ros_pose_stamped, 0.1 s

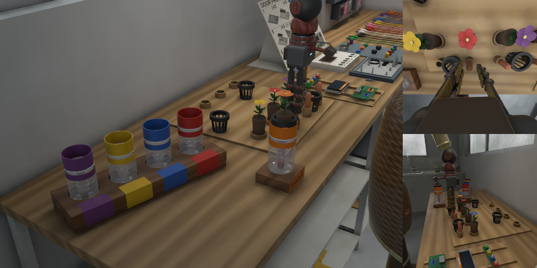R 478 29 92, 0 0 -100, 36 -93 0, 34. Base. Camera -304 927 614, 72 -51 -47, -59 -81 -3
pose: {position: {x: 0.4784, y: 0.0291, z: 0.0924}, orientation: {x: -0.983, y: -0.185, z: 0.000, w: 0.001}}
gripper: {position: 0.0344}
base: {forward: 0.0000, left: 0.0000, turn_left: 0.000}

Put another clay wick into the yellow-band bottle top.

pose: {position: {x: 0.4782, y: 0.0293, z: 0.0924}, orientation: {x: -0.983, y: -0.185, z: 0.000, w: 0.001}}
gripper: {position: 0.0117}
base: {forward: -0.0001, left: 0.0000, turn_left: 0.000}
